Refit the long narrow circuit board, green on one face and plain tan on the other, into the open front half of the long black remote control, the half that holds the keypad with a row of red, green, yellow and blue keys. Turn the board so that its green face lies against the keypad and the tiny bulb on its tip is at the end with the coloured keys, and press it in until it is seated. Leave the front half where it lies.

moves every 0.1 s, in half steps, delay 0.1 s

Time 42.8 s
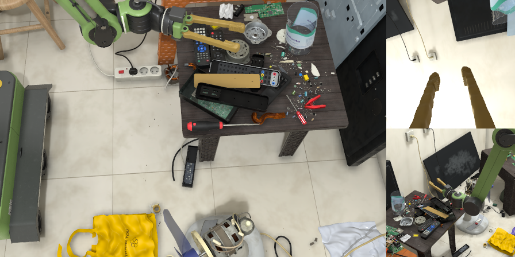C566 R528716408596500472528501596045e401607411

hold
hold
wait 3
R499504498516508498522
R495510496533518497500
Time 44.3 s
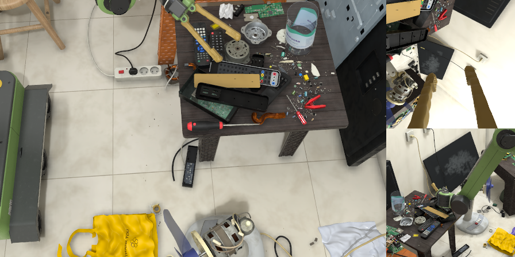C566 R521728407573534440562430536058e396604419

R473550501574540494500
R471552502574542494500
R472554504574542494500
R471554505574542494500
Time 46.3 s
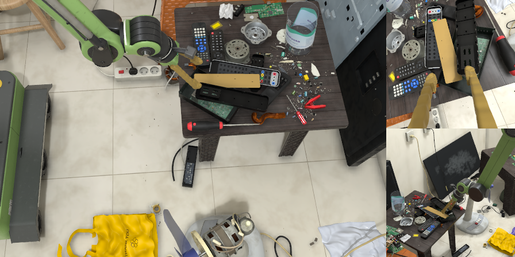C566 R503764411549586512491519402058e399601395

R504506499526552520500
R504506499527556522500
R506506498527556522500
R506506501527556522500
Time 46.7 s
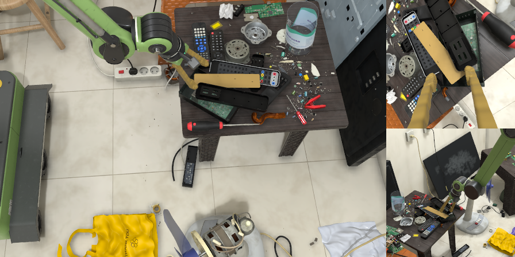C566 R504766411540591512451532419058e400602395

R506504501526554520500
R503504500522546518500
R503504500518536514500
R502502499511520507500
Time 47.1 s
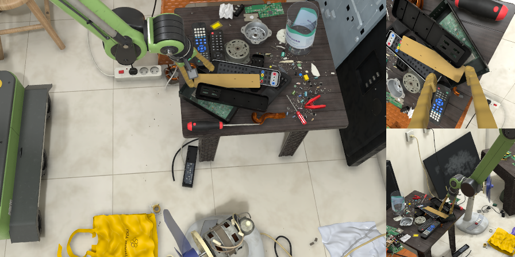C566 R505767411531594515421534450058e401604394

hold
hold
hold
R500514500
R500530500
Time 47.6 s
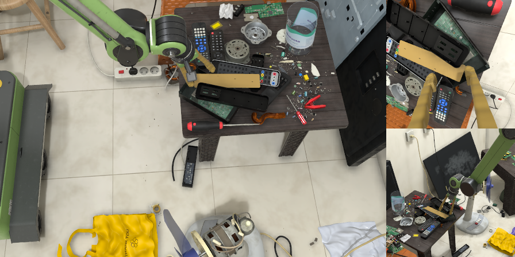C566 R505767411530594516417534455058e402605394

R502536499
R502530499
R504522502
R506512505
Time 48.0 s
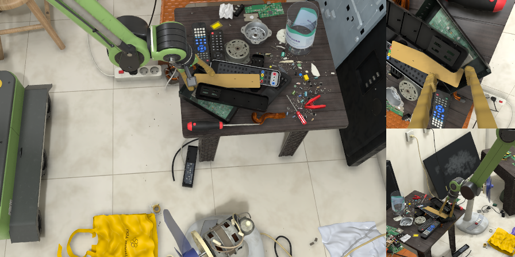C566 R505774412530594516418534455058e405610394

R509504511
R509498515
R509494518
R509494515
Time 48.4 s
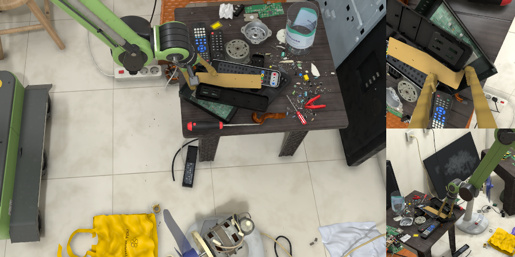C566 R507775414530594516418534455058e406611396

R506496508
hold
hold
R504498505
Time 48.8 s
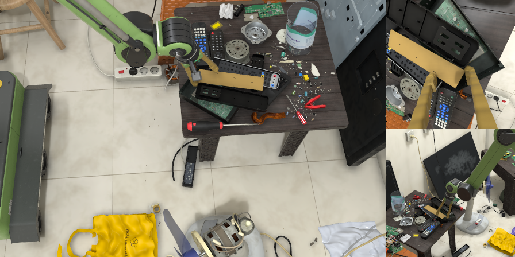C566 R508775416530594516418534455058e406612397

R507496512
R508496514
R506494511
R501486502499496498500
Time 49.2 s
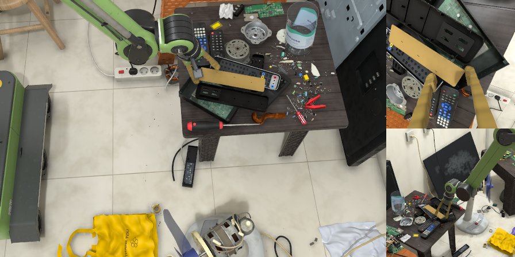C566 R509774418530594516418534455058e407612398

R495474491492490496496
R494468489483476491500
R496468495472462486500
R497478500467454483500
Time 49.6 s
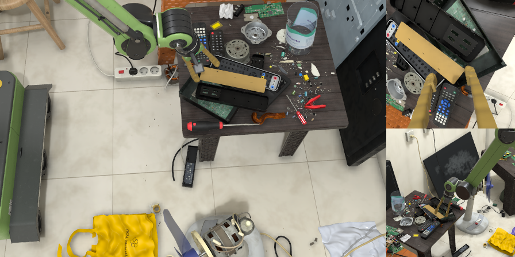C566 R509770418532594513423533445057e404608399

R498492501464450483500
R498496501463450481500
R498496501463452481500
R498496501468458484500
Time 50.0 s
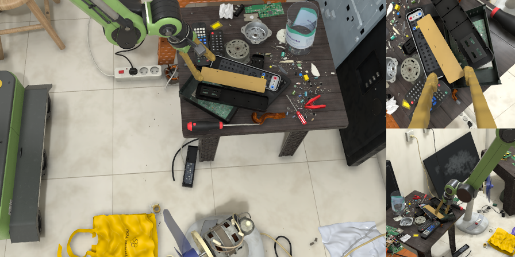C566 R508767418544590500458520411054e401605404

R500498503476468488500
R500500500488482494500
R499500498
hold
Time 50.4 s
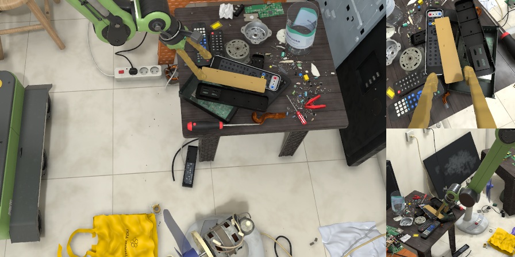C566 R508766419550586496478509403054e400605406

hold
R500514500504500499496
R500530503508500497500
R501536502
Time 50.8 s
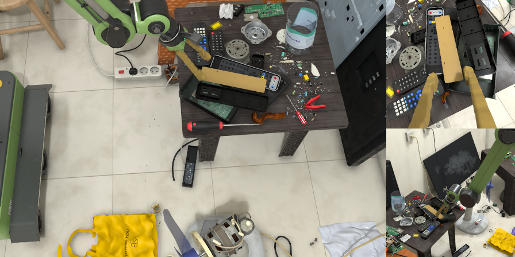C566 R508769419551586498478511403050e401605406

R502532499
R502528499
R499520498
R499510498
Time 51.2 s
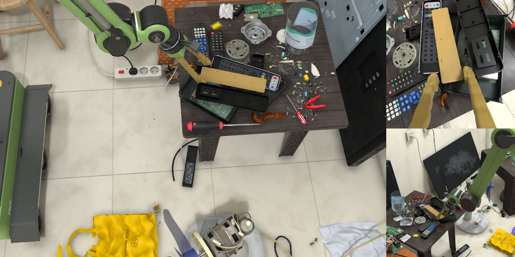C566 R508775419552586499478512403050e405611406

hold
hold
R500498497502500499486
hold
hold
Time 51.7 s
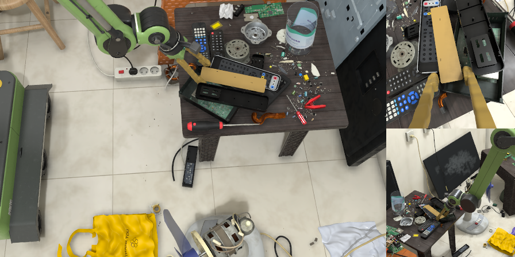C566 R508776419552585499478513403049e406612406

R500500500
hold
hold
R500500500500500500490
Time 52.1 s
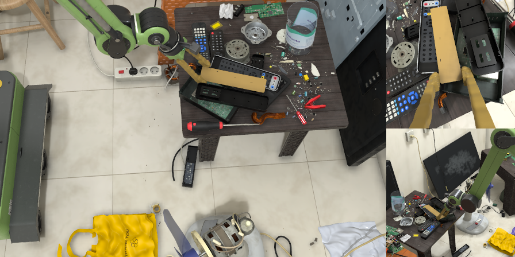C566 R508776419552585500478513403044e406612406

hold
hold
hold
hold
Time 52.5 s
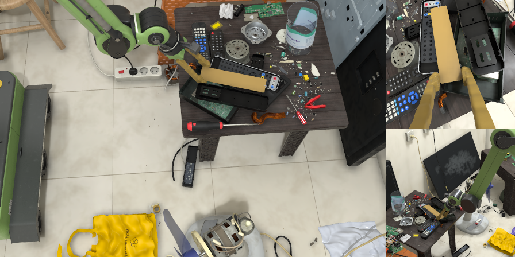C566 R508776419552585499478513403043e406612406

hold
R500478500
R505456504501502502500
R520444513502508499500
R536446520504516495500
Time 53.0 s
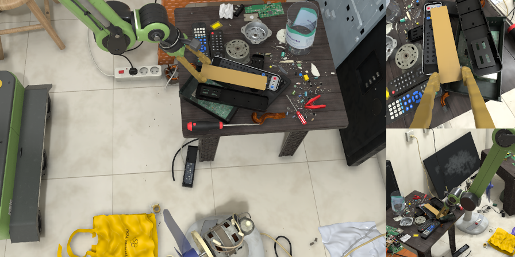C566 R509772419552586499478513403043e403609406

R538452523504518495500
R533462520504516495500
R519478511
R507494502500502497500
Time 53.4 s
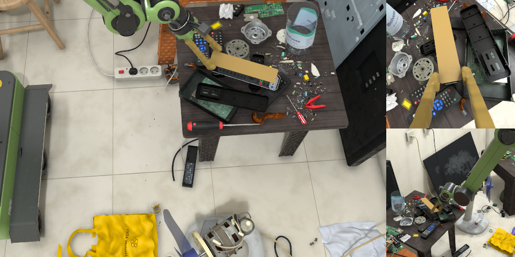C566 R516761424553584495466516407043e400605409

hold
hold
R503516500498498507500
R507532502494496512500
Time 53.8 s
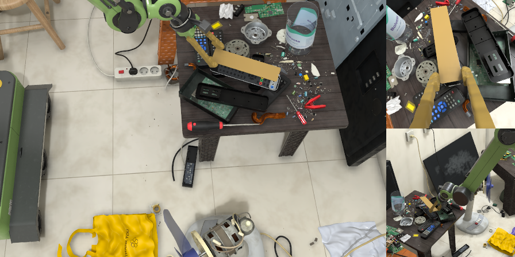C566 R517761425554584494466516407043e400605409

R508538504495496514500
R502534503497496512500
R502530503500498510500
R501524502502498506500
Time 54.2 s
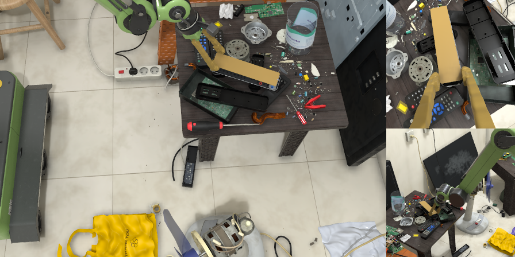C566 R518768426546588493467510406043e404611410

R501520502
R500512500502500503500
R500506500
hold
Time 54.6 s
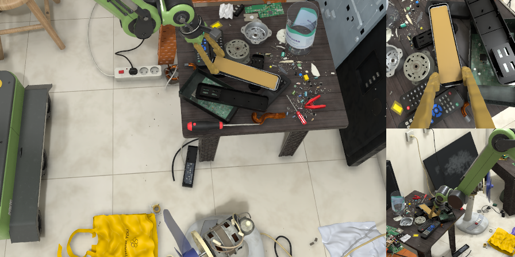C566 R518773426543590494467510406043e406614410

hold
hold
R502500499500500500510
R500500500500500500507
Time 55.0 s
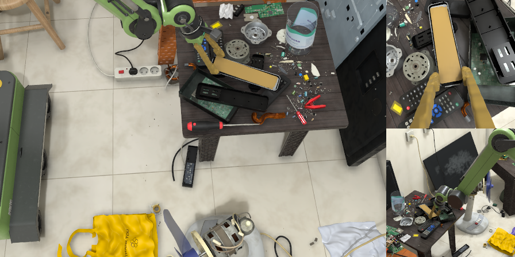C566 R518773426543590495467510406043e406614410

hold
R499498498
R500498497
hold
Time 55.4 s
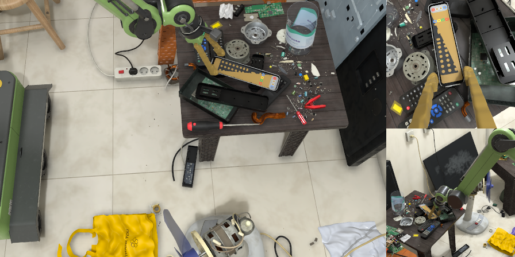C566 R518773426543590494467510406050e406614410

hold
hold
hold
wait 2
R509482493
